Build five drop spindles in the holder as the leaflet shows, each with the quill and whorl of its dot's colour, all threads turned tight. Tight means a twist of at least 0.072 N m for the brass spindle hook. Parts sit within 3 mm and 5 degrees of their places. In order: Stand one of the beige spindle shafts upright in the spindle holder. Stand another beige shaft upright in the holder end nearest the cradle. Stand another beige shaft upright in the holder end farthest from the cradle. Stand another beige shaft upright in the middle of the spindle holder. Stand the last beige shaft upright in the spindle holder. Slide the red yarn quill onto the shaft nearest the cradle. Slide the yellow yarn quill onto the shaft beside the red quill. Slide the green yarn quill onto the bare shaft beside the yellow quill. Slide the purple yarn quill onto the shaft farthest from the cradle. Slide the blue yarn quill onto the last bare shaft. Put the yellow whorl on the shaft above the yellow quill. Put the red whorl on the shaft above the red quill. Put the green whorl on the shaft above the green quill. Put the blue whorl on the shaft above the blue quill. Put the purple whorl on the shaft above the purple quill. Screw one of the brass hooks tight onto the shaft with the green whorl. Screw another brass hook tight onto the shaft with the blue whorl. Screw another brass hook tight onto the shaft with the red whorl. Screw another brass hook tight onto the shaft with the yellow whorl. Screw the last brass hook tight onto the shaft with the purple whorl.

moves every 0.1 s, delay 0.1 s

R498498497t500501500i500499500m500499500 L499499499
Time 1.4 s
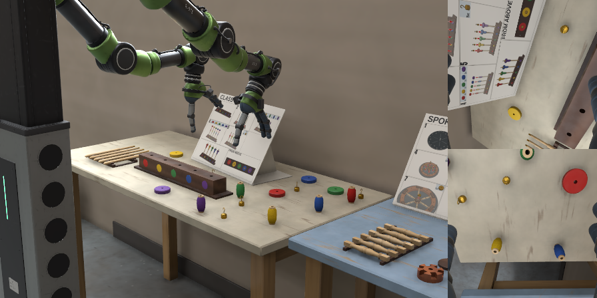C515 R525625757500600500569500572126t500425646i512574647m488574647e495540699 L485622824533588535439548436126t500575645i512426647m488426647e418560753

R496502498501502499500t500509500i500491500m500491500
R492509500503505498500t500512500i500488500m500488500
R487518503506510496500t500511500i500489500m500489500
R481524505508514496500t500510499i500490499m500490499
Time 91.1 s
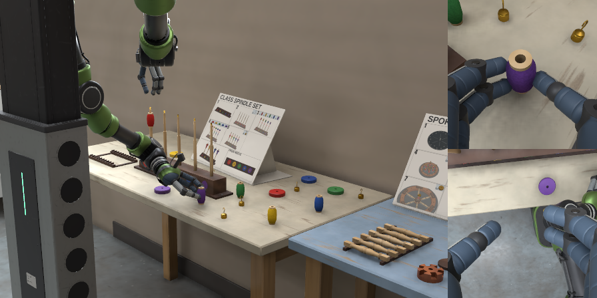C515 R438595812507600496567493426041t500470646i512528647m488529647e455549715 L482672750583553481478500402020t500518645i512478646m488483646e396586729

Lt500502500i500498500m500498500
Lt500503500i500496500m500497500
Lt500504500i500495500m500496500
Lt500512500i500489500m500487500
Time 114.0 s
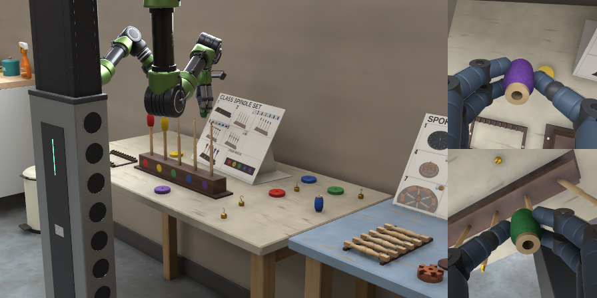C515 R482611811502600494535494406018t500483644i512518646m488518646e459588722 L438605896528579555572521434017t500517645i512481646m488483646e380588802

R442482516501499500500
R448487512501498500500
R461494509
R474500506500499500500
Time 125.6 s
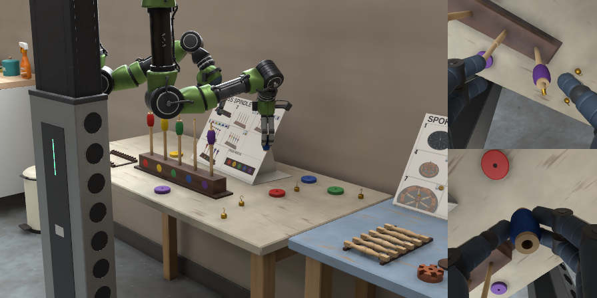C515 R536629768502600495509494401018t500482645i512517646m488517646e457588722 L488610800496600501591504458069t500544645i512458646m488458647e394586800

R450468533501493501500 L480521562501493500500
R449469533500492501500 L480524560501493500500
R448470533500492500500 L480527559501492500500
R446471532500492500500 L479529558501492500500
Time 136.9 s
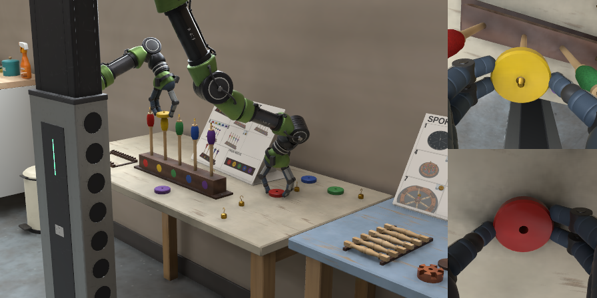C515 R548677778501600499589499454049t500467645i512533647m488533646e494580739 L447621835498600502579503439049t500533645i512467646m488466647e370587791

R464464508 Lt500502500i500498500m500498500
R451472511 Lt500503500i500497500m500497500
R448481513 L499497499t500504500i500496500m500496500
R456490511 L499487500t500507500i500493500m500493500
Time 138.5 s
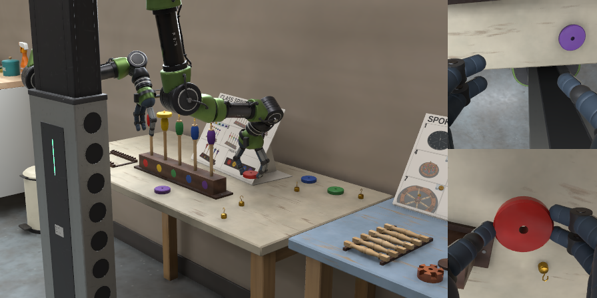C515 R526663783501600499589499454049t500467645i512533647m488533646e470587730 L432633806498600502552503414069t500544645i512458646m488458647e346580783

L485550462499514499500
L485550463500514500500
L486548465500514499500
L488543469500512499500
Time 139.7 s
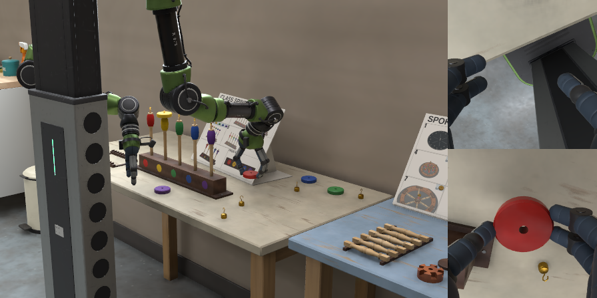C515 R526663783501600499589499454049t500467645i512533647m488533646e470587730 L423667781500600502522502402069t500544645i512458646m488458647e339579799

B503497500
B512489500
B525479500
B535471500
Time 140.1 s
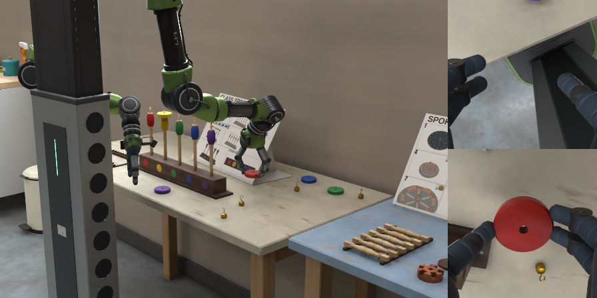C515 R529662783502600500589498454049t500467645i512533647m488533646e472587730 L426666782501600502522502402069t500544645i512458646m488458647e341579800

B540467500
B538468500
B530474500
L496500499 B518484500
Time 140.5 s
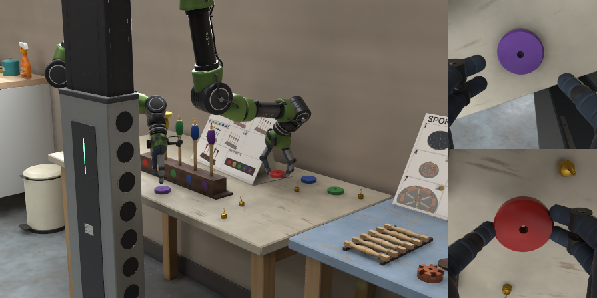C515 R552664786501600499589499454049t500467645i512533647m488533646e492587733 L449667785499600502522502402069t500544645i512458646m488458647e361579802

hold
hold
hold
hold
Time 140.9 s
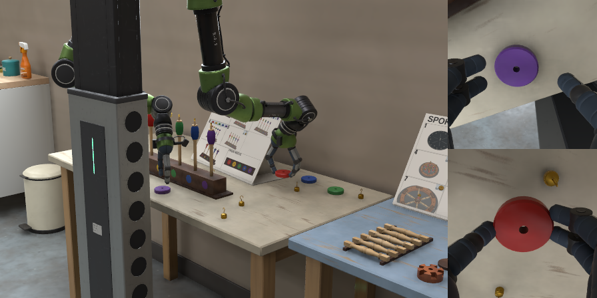C515 R553662786502600500589498454049t500467645i512533647m488533646e497587733 L451667784500600502522502402069t500544645i512458646m488458647e367579803

hold
hold
hold
hold
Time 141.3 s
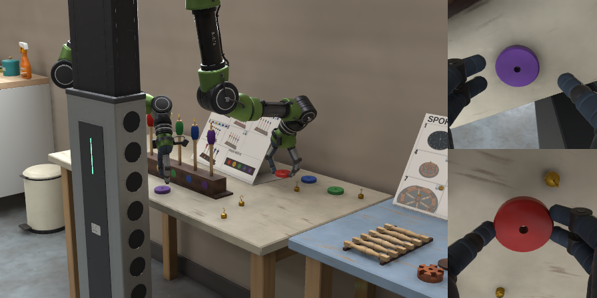C515 R555663787501600499589499454049t500467645i512533647m488533646e498587734 L452667785500600502522502402069t500544645i512458646m488458647e367579803

hold
hold
hold
R500500500
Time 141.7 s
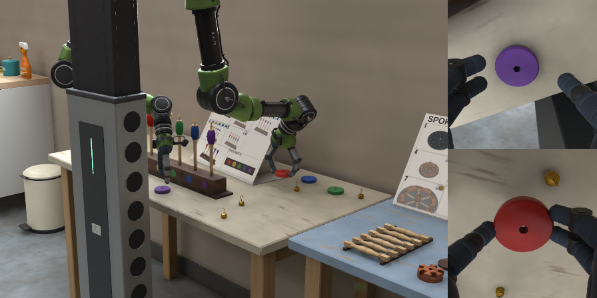C515 R554663786502600500589498454049t500467645i512533647m488533646e498587733 L451667785500600502522502402069t500544645i512458646m488458647e367579803

R499499500
R491494504500499500500
R480488509500498500500
R467480517500497500500
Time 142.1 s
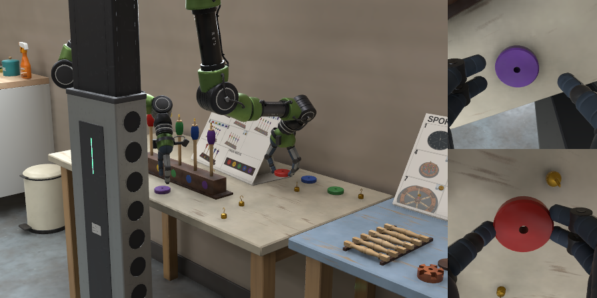C515 R553662787501600499589499454049t500467645i512533647m488533646e498587733 L452667785500600502522502402069t500544645i512458646m488458647e367579803

R457473523500496500500
R450469526500495500500
R447468527500494500500
R447468527501494501500
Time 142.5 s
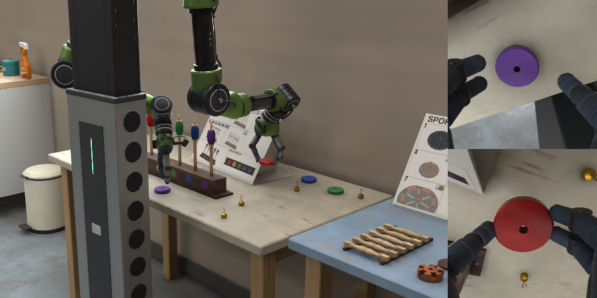C515 R538653795502600499591498459049t500467645i512533647m488533646e491588730 L451667785500600502522502402069t500544645i512458646m488458647e367579803

R447468528501494501500
R447467528501494501500
R447468528500494501500
R447468528500495501500
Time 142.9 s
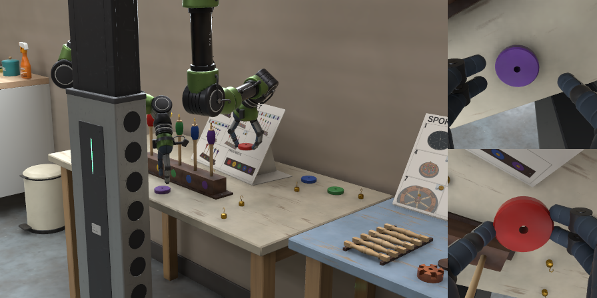C515 R520642805502600500594498466049t500467645i512533647m488533646e488588727 L451667785500600502522502402069t500544645i512458646m488458647e367579803

R447468528500495501500
R446468528500495501500
R446468528500494501500
R446468528501494501500
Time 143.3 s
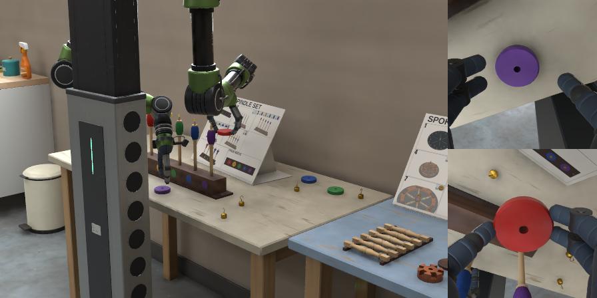C515 R501631814502600499596498472049t500467645i512533647m488533646e489588729 L451667785500600502522502402069t500544645i512458646m488458647e367579803

R446469528501494501500
R446470527501495501500
R445471527500495501500
R444472526500494501500
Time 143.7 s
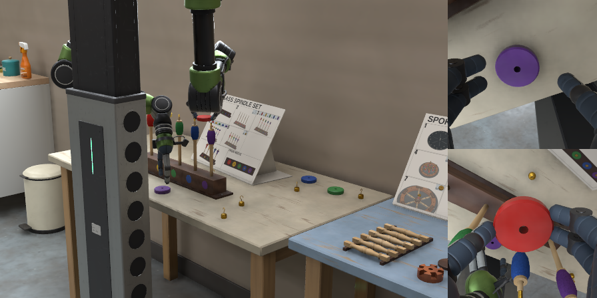C515 R482620824502600500598498478049t500467645i512533647m488533646e489587737 L451667785500600502522502402069t500544645i512458646m488458647e367579803

R443474525500494501500
R441477524500494501500
R439481523501494501500
R437487521501494500500
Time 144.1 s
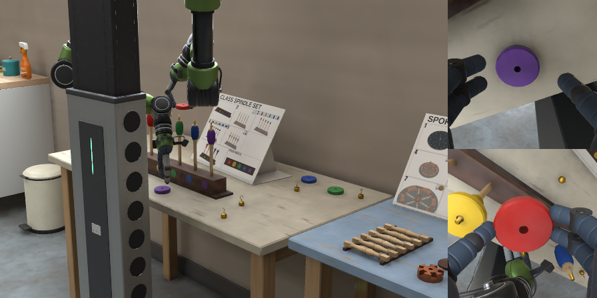C515 R462612833501600499599499485049t500467645i512533647m488533646e486585748 L451667785500600502522502402069t500544645i512458646m488458647e367579803

R437492519501494500500
R440497517500495500500
R447502514500495500500
R460507510
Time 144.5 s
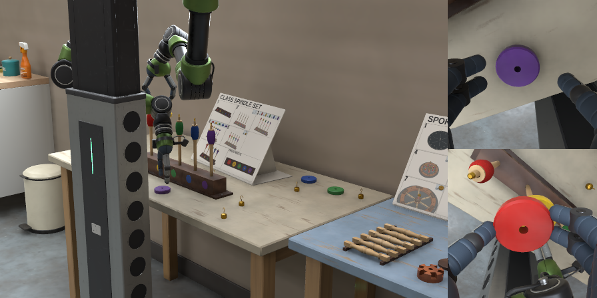C515 R440609840502600500600498492049t500467645i512533647m488533646e479582759 L451667785500600502522502402069t500544645i512458646m488458647e367579803

R473509506501497501500
R486507503t500514497i500487497m500486497
hold
hold
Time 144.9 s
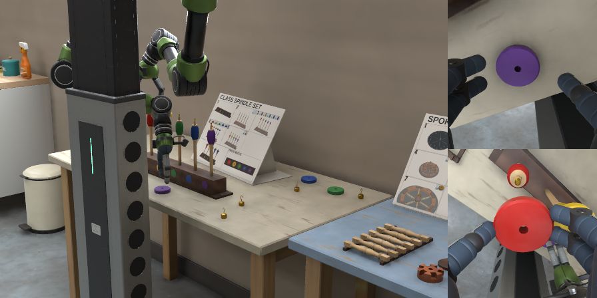C515 R431612843502600500600498495049t500467645i512533647m488533646e475579763 L451667785500600502522502402069t500544645i512458646m488458647e367579803

hold
hold
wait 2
R501500498
hold
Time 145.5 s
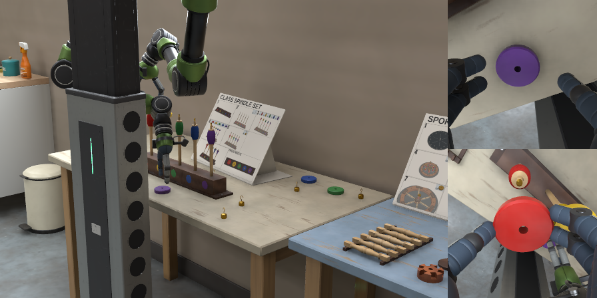C515 R430612843501600500600499496049t500467645i512533647m488533646e475579763 L451667785500600502522501402069t500544645i512458646m488458647e367579803

hold
R501499498
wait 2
R501500508
R501500517
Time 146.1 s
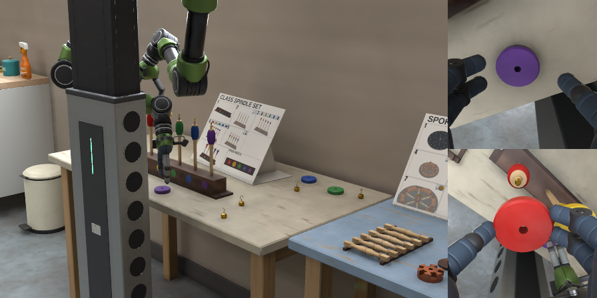C515 R431612842501600500600499495049t500467645i512533647m488533646e475580763 L451667785500600502522502402069t500544645i512458646m488458647e367579803

R501502525500501499500
R501504525
R500507517
R500509507500500500500
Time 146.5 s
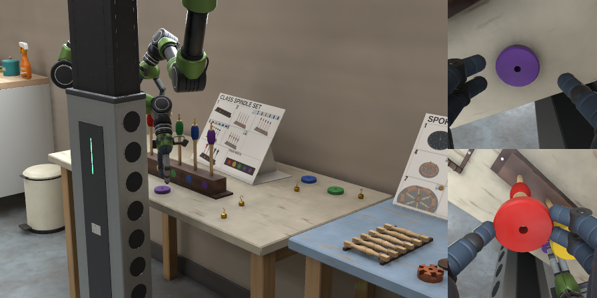C515 R431613850502600500600498495049t500467645i512533647m488533646e474577769 L451667785500600502522502402069t500544645i512458646m488458647e367579803

R500511500
R500512498
R500514498
R500514498
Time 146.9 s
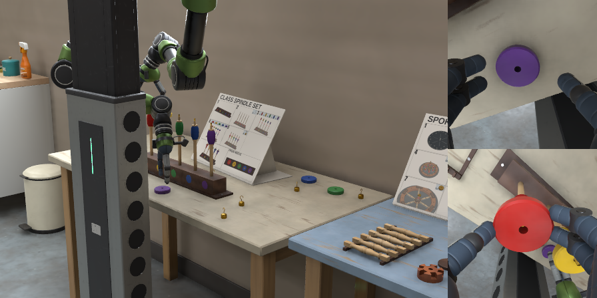C515 R431617852502600500600498495049t500467645i512533647m488533646e474576770 L451667785500600502522502402069t500544645i512458646m488458647e367579803

R500510499
hold
hold
hold
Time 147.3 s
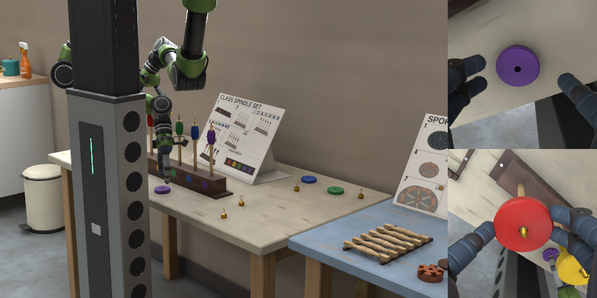C515 R431621852502600500600498495049t500467645i512533647m488533646e474576770 L451667785500600502522501402069t500544645i512458646m488458647e367579803

Rt500511498i500490498m500490498
Rt500504500i500497500m500497500
Rt500499500i500501500m500501500
Rt500498500i500502500m500502500
Rt500497500i500503500m500503500
Rt500496500i500504500m500504500
Rt500493500i500507500m500507500
hold
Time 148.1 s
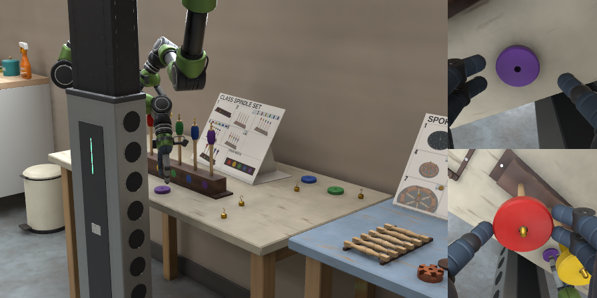C515 R431621852502600500600498495056t500463645i512536647m488536647e474576770 L451667785500600502522502402069t500544645i512458646m488458647e367579803

hold
hold
R500498498
R500486499
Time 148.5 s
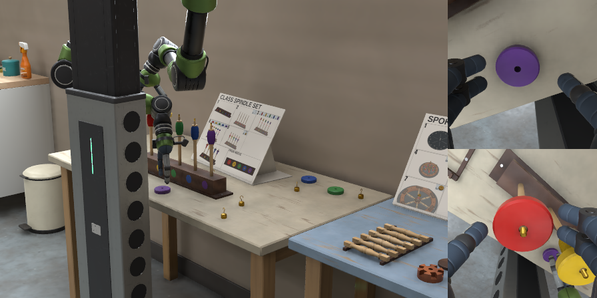C515 R431621852502600500600498495068t500457645i512542647m488542647e474576770 L451667785500600502522502402069t500544645i512458646m488458647e367579803

R503474497500501500500t500499500i500501500m500501500
R515467491500505500500
R531470482500509500500
R546481474500514499500
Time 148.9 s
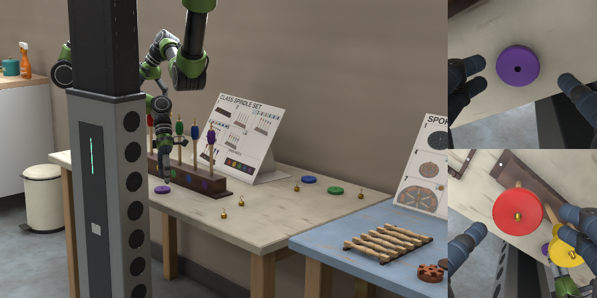C515 R433613851502600500600498492069t500456645i512542647m488542647e474576770 L451667785500600501522501402069t500544645i512458646m488458647e367579803

R555492469500517499500
R559502467500518499500
R559506467500519499500
R558509468500519499500
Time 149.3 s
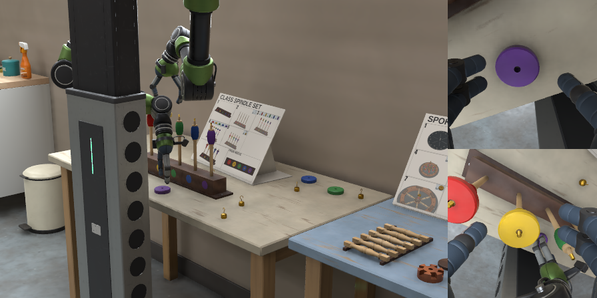C515 R452610841502600500596498472069t500456645i512543647m488542647e482582758 L451667785500600502522502402069t500544645i512458646m488458647e367579803

R558511468499519499500
R558513468499519499500
R558515468500519499500
R557517468500519499500
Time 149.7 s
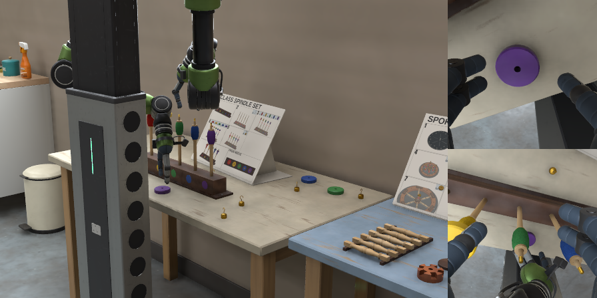C515 R473614830503600499587497451069t500456645i512543647m488542647e487586743 L451667785500600501522501402069t500544645i512458646m488458647e367579803

R557518468500519498500
R556519469500519498500
R556520469500519498500
R556521470500519499500
